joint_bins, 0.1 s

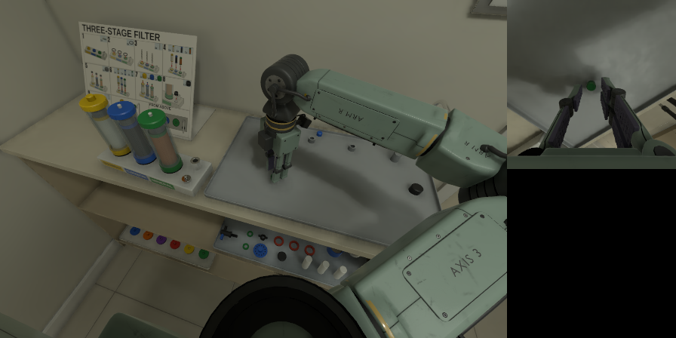R joints 51 102 -77 122 -73 94 115, 607 86 894, 0 0 -100, -66 -75 0, 32. Torso joints 602. Base. Head 18 49. Camera 230 24 1329, 62 20 -75, 31 -95 0

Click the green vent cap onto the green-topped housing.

128 127 126 129 126 127 128 68 128 128 128 128 128 128
